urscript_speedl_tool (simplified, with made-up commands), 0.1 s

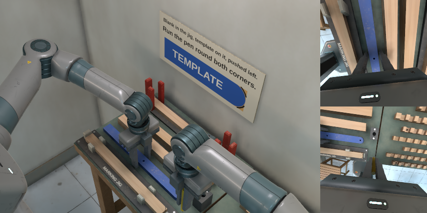R 59 925 528, -2 100 -1, 66 1 -76, 12. L -70 1046 765, 0 100 1, 75 -1 66, 44. Base. Camera 1861, 0 72 70, 100 1 0

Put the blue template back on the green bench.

right: speedl(in_tool([0.000, 0.000, 0.000, 0.00, 0.00, 0.00]), a=5)
right: rq_move(254)
left: speedl(in_tool([0.002, -0.002, -0.019, 0.00, 0.00, 0.00]), a=5)
left: rq_move(168)
set_base([0.000, 0.000, 0.00])
